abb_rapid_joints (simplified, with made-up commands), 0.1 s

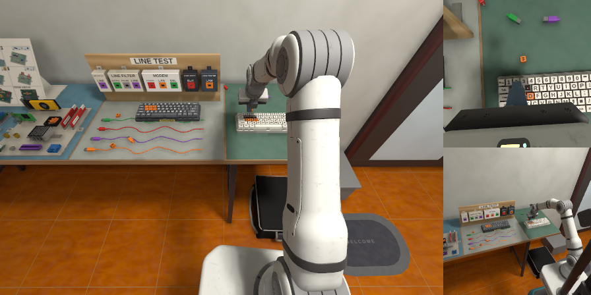R joints -9 37 91 -2 31 4, 720 98 71, 36 4 -93, 11 -99 0, 0. Torso joints 409. Base. Camera 1 157 635, 65 6 -76, 9 -100 0
MoveAbsJ [-8.7,36.9,90.7,-1.6,31.4,3.6], v10, fine, tool0;
g_MoveTo 0.0;
Set_torso [409.0];
Set_base [0.0,0.0,0.0];

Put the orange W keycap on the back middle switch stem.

MoveAbsJ [-7.1,42.6,80.9,0.7,34.9,-1.5], v400, fine, tool0;
g_MoveTo 27.0;
Set_base [-0.1,0.0,0.0];
